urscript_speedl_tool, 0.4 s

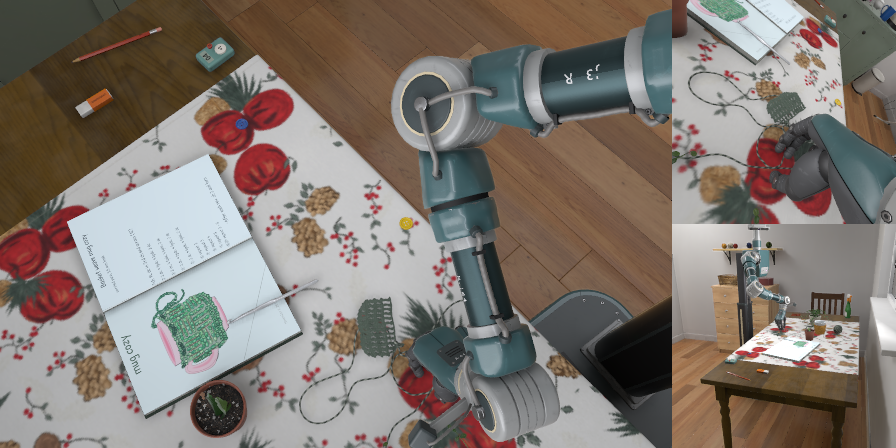R 100 893 131, 1 99 -16, -48 15 86, 24, tips 15 27 124, 24 67 125, 6 66 125, -10 40 66, -22 39 59. Camera 1669, -4 92 38, 100 4 0

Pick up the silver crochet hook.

speedl(in_tool([0.006, 0.025, -0.086, -0.03, 0.10, 0.02]), a=5)
rq_move(191)
set_thumb([0.000, 0.000, 0.000])
set_index([0.000, 0.000, 0.000])
set_middle([0.000, 0.000, 0.000])
set_ring([0.000, 0.000, 0.000])
set_little([0.000, 0.000, 0.000])
